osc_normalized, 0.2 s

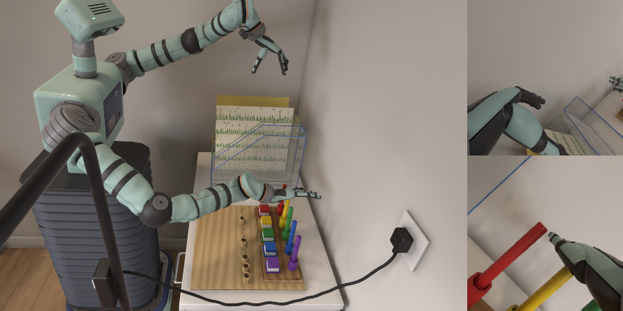R 705 -195 99, 52 0 -86, 86 1 52, 25, tips 46 87 62, 23 121 81, 4 129 85. L 605 36 486, 0 0 -100, -100 0 0, 81, tips 13 10 103, 18 -89 104, 3 -90 105. Camera 444 -965 799, 5 84 -54, 100 -3 5

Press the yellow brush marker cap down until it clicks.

[-0.001, -0.151, 0.052, 0.000, 0.000, 0.000, 0.38, 0.000, 0.000, 0.000, 0.000, 0.000, 0.000, 0.000, 0.000, 0.000, -0.003, -0.001, 0.005, 0.000, 0.000, 0.000, -1.00, 0.000, 0.000, 0.000, 0.000, 0.000, 0.000, 0.000, 0.000, 0.000]
